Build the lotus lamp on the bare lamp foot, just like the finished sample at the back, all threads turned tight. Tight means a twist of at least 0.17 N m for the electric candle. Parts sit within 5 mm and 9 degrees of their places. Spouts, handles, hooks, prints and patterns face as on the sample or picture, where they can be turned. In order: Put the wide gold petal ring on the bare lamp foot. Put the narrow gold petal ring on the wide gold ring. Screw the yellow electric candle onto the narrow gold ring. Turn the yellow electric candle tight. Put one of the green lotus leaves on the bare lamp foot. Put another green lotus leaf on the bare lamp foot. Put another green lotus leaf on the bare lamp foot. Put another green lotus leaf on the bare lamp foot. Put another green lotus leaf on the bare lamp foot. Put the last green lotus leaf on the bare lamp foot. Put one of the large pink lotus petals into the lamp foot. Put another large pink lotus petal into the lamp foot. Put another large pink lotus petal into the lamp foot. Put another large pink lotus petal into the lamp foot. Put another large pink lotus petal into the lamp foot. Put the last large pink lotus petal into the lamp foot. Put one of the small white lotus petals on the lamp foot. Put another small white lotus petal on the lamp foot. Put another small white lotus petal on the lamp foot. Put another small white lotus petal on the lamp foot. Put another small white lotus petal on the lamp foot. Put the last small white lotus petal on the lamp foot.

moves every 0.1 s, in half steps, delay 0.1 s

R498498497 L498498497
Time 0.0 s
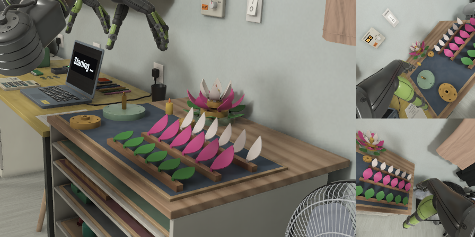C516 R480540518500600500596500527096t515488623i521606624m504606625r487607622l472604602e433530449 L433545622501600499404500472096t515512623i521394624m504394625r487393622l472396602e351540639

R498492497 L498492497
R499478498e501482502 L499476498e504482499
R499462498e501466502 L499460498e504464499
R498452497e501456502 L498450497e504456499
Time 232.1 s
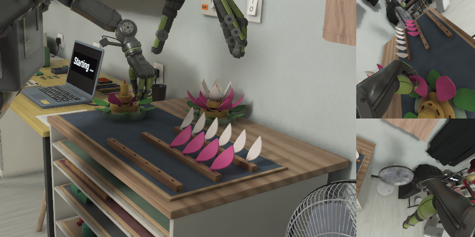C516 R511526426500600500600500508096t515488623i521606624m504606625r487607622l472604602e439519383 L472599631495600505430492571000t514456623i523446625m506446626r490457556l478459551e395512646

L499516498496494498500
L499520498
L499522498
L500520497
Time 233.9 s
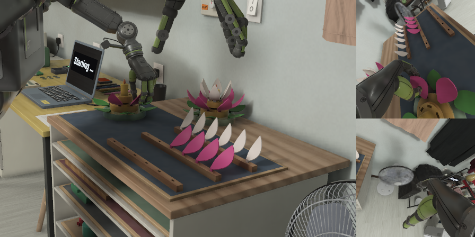C516 R511526426500600499600500508096t515488623i521606624m504606625r487607622l472604602e439519383 L473601630491599509429487569023t515472623i524434625m506434625r490459561l479461556e397513646

L516476485530506527500m500501500r500500503l500500502
L517468482530502527500t500499500
L519458478525494524500l500500501
L522454473519486518500r500501501l500499501e557550490
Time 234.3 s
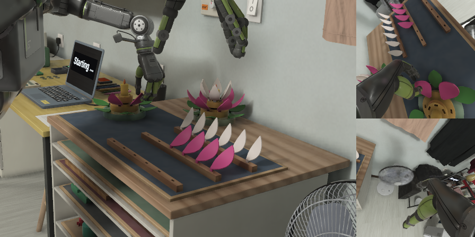C516 R512526426500600499600500508096t515488623i521606624m504606625r487607622l472604602e439519383 L476596627472591530438459567020t515471624i524436625m506436625r490459564l479461558e404527646

L527470462511478512500e556538488
L532490453505468504500r500500501
L540500443501458502500r500500501
L548502434501452502500
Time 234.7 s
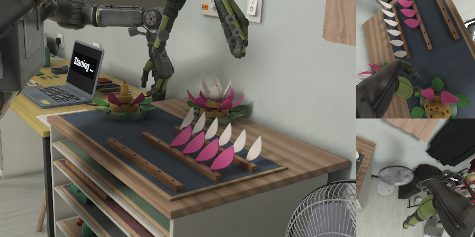C516 R512526426500600499600500508096t515488623i521606624m504606625r487607622l472604602e439519383 L482590619459585531432448551020t515471624i524436625m506436625r490460565l478461559e416536643

L558504421502442503500
L566504411502434503500
L569504406501432502500
L568504404501430502500
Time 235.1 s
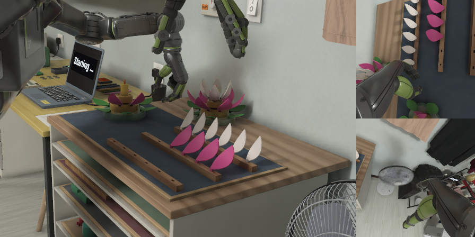C516 R512526426500600499600500508096t515488623i521606624m504606625r487607622l472604602e439519383 L494590601447584511418446518020t515471624i524436625m506436625r490460566l478461559e433547635

L563502410500434503500
L556502421498440501500
L548502431500448500500e553508448
L538502441500456500500e546492461
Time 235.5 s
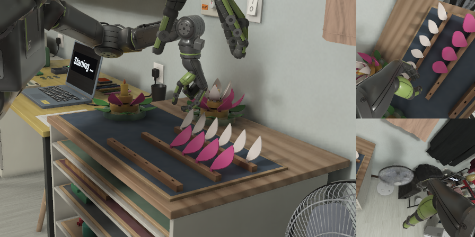C516 R512526426500600499600500508096t515488623i521606624m504606625r487607622l472604602e438519383 L509591580446583484421444477020t515471624i524436625m506436625r490460566l478461559e450554621

L529500456500464500500e533492470
L522502469498474501500
L513506480497484500500
L507510490499490498500
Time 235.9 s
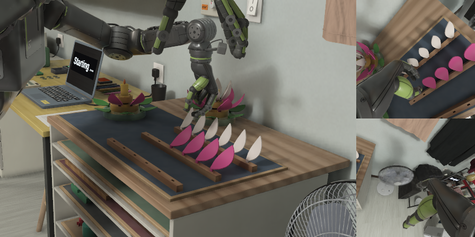C516 R512526426500600500600500508096t515488623i521606624m504606625r487607622l472604602e438519383 L516592568451582470431443456020t515471624i524436625m506436625r490460566l478461559e458553613

L500510497
L498506501
hold
L497500502
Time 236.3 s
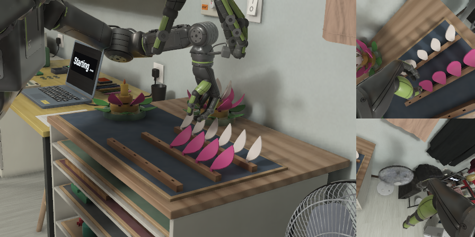C516 R512526426500600500600500508096t515488623i521606624m504606625r487607622l472604602e438519383 L517594567453582467432443453020t515471624i524436625m506436625r490460566l478461559e458554612

hold
hold
L498498501
hold
hold
hold
L497498502
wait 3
L495508504
L493518500
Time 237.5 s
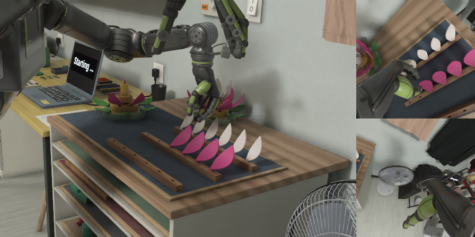C516 R512526426500600500600500508096t515488623i521606624m504606625r487607622l472604602e438519383 L517595567453582467432443454020t515471624i524436625m506436625r490460566l478461559e458554612

L489530498499498498500
L485538496
L485538496
L485532494
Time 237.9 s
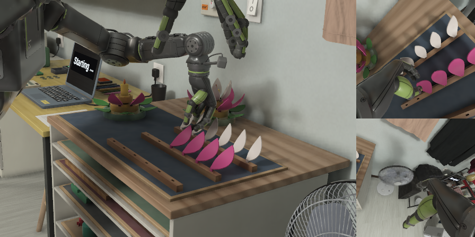C516 R512526426500600500600500508096t515488623i521606624m504606625r487607622l472604602e438519383 L515602566454582467432443453020t515471624i524436625m506436625r490460566l478461559e456557612

L486526491
L487518492
L489512496
L492508499
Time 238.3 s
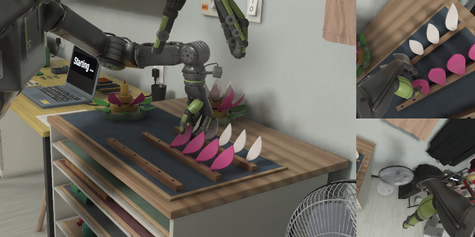C516 R512526426500600500600500508096t515488623i521606624m504606625r487607622l472604602e438519383 L512608564454582467432443453020t515471624i524436625m506436625r490460566l478461559e453561612

hold
L497500500
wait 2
Lt500495500i500503501m500505500
L498498501498500501500
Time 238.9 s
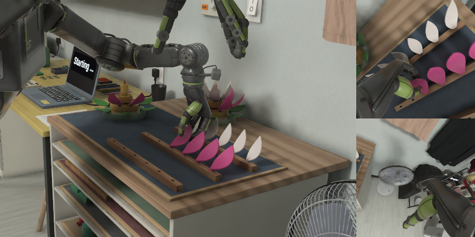C516 R512526426500600500600500508096t515488623i521606624m504606625r487607622l472604602e438519383 L512609564454582467432443453020t515470624i524436625m506436625r490460566l478461559e453561612

Li500504500m500505500
Lt500496500i500506500m500505500
Lt500496500i500506500m500505500
Lt500496500i500506500m500506500
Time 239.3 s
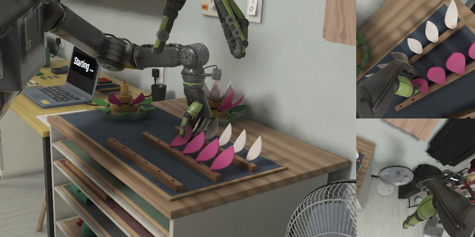C516 R512526426500600500600500508096t515488623i521606624m504606625r487607622l472604602e438519383 L512609564453582466433442454008t515465624i524442626m506443626r490460566l478461559e453561612

L498498504498500501500t500496500i500507500m500506500
Lt500496500
Lt500498500i499503499m500501499
Lt500493498i499504498m499503498r500500499
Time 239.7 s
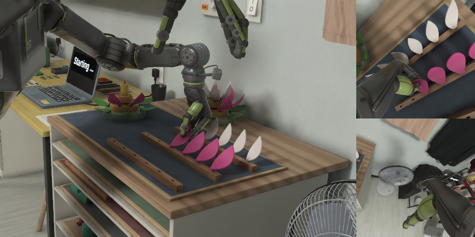C516 R512526426500600500600500508096t515488623i521606624m504606625r487607622l472604602e438519383 L512608564453581466433442454000t515462625i524448626m507448626r490460566l478461559e453561612

L498498501t501486494i498506497m499506496r500500497l501500498
L498492501t502481492i498506497m499508496
L498480504502500499500i499505497r500500497l501500497
L496464508502500496500i499504497r500500497
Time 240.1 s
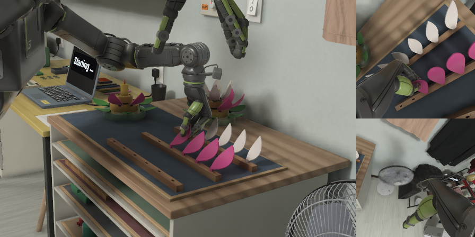C516 R512526426500600500600500508096t515488623i521606624m504606625r487607622l472604602e438519383 L512607564453581466433442454000t514461624i523451625m506449625r490460563l479461557e453561612

L493450518504502495500t503483493r500500497l500500498
L490444530502504496500i498506497r500500497l500500498
L486458545502506499500
L484476559502508499500t502485494r500499497l500499498
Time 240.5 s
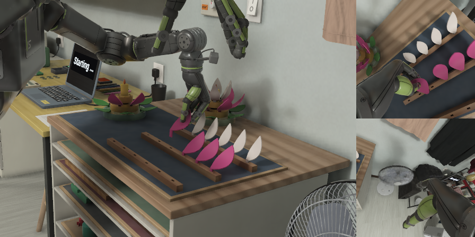C516 R512526426500600500600500508096t515488623i521606624m504606625r487607622l472604602e438519383 L511597569455583468430445454000t515460624i524448626m506449625r490460560l479460555e452557615

L480488573500510497500e465478546
L476494585502510496500i498508496l500499498
L472494599502512496500r499499498l500499498
L469492608502514496500
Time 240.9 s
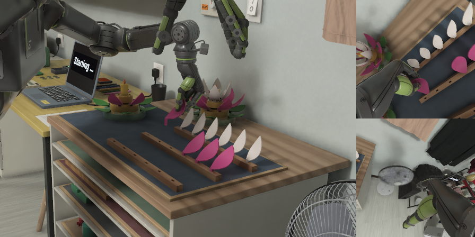C516 R512526426500600500600500508096t515488623i521606624m504606625r487607622l472604602e438519383 L506595589455585474425448459000t515460624i524448625m506449625r490459557l478459552e441552628

L468492614502514496500
L466492615502514496500t501485494i498508497r500498499
L466492615502516496500
L469492616504516495500
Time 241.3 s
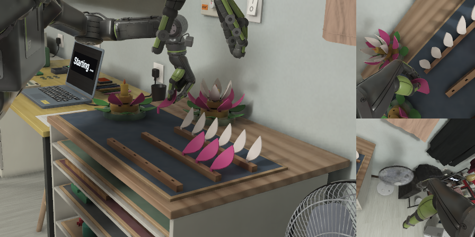C516 R511526426500600500600500508096t515488623i521606624m504606625r487607622l472604602e438519383 L500594612455587479420450466000t515460624i524448625m506449625r490457556l478459551e430546636

L471492612504514495500
L469492606502514496500
L468492594502512496500
L464494579502510496500
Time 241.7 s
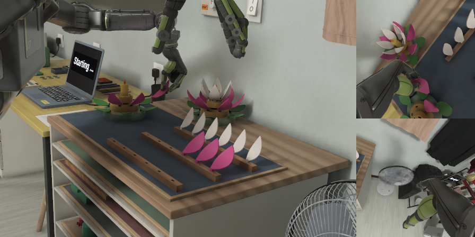C516 R512526426500600499600500508096t515488623i521606624m504606625r487607622l472604602e438519383 L493593637456589486415454474000t515460624i524448625m506449625r490457556l478459551e419539642

L455494556502508496500
L446496538500508497500
L451498524502506499500
L462500516
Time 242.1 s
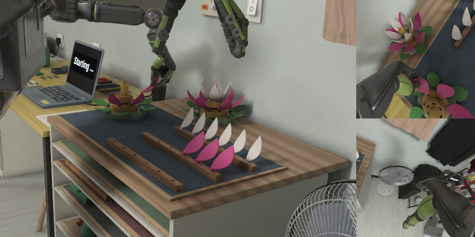C516 R511526426500600499600500508096t515488623i521606624m504606625r487607622l472604602e439519383 L483592649457590490413456479000t515460624i524448625m506449625r490457556l478459551e408530645

L480504507500502500500
L492506503
hold
hold
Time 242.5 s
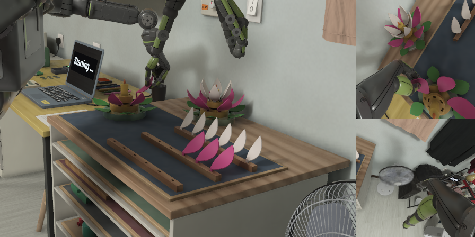C516 R512526426500600499600500508096t515488623i521606624m504606625r487607622l472604602e439519383 L480593651457590491412456480000t515460624i524448625m506449625r490457556l478459551e404526646

hold
hold
hold
L499498496
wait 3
